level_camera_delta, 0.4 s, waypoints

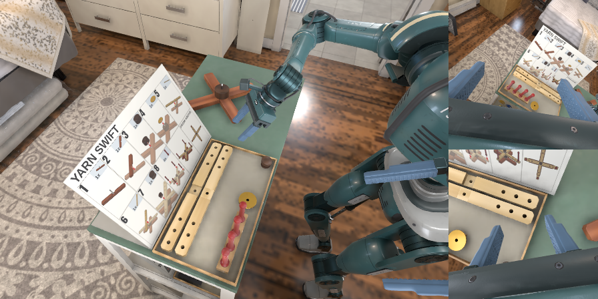R 64 656 571, -55 83 -11, -20 -1 98, 63. L 194 315 126, -86 50 13, 3 -20 98, 110. Base. Camera 777, 2 80 60, 100 -2 0

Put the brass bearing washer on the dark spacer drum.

R522541346500497501499 L500500500
